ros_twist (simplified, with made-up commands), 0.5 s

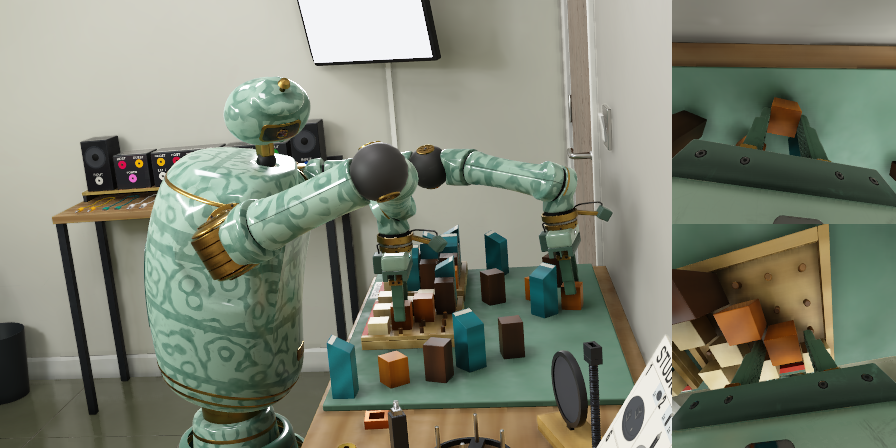R 380 -38 65, 0 0 -100, 1 -100 0, 54. L 708 92 59, 12 -2 -99, -21 -98 -1, 37. Base. Camera 608 -1714 638, -19 95 -23, 98 17 -10

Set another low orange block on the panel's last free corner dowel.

right_twist: {linear: {x: -0.001, y: -0.003, z: 0.053}, angular: {x: 0.00, y: 0.00, z: -0.02}}
right_gripper: {position: 0.054}
left_twist: {linear: {x: -0.001, y: 0.000, z: 0.064}, angular: {x: 0.00, y: 0.00, z: 0.00}}
left_gripper: {position: 0.000}
cmd_vel: {linear: {x: 0.000, y: 0.000}, angular: {z: 0.000}}
